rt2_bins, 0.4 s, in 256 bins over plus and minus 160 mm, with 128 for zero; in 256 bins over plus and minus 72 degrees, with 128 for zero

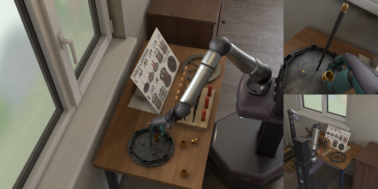R 528 423 53, 3 26 -97, 99 -13 0, 23, tips 16 26 124, 24 63 126, 6 64 125, -10 43 56, -22 42 51. Base. Camera 236 1417 1631, 22 -61 -77, -96 -27 -5

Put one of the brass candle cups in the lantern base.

0 127 128 126 128 128 104 235 128 128 128 128 128 128 128 128 128 128 128 128 128 128 128 128 128 128
